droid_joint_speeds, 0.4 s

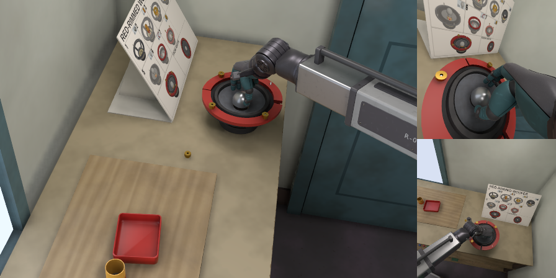R joints 25 83 124 -18 -50 30, 679 -323 107, -1 0 -100, 67 -74 0, 56, tips 15 12 122, 24 83 123, 6 84 123, -8 31 78, -18 32 70. Torso joints 703. Base. Camera 383 818 1059, 23 -68 -70, -92 -37 7

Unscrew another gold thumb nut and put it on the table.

[-0.29, 0.15, 0.083, -0.65, -0.81, 1.48, 0.65, 0.001, 0.030, 0.000, 0.000, -0.034, 0.000, 0.000, -0.035, 0.000, 0.000, 0.000, 0.000, 0.000, 0.000, 0.000, 0.000, 0.000, 0.000, 0.000]
